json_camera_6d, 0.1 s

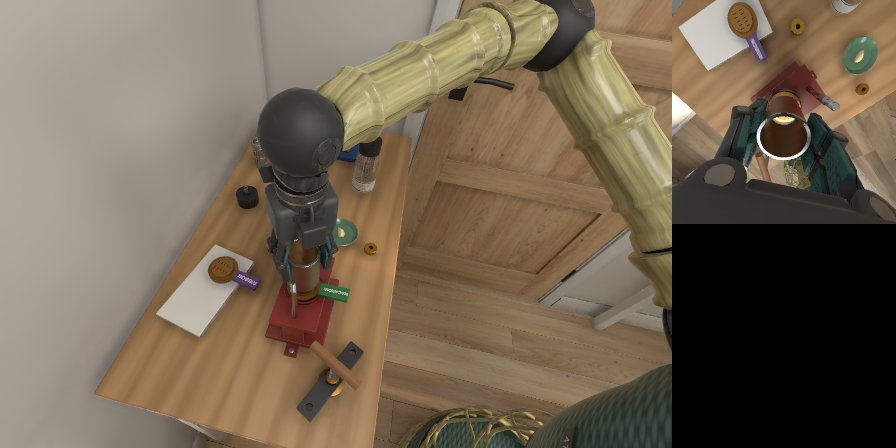R -52 52 518, -7 62 78, 92 -26 29, 53. Camera 628, 7 -62 -78
{"arm": {"position": [-0.052, 0.052, 0.518], "rotation": [-0.379, -0.741, 0.554, 0.923, -0.257, 0.288], "gripper": 0.053}}

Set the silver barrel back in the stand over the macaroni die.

{"arm": {"position": [-0.051, 0.053, 0.521], "rotation": [-0.382, -0.740, 0.554, 0.921, -0.258, 0.291], "gripper": 0.043}}
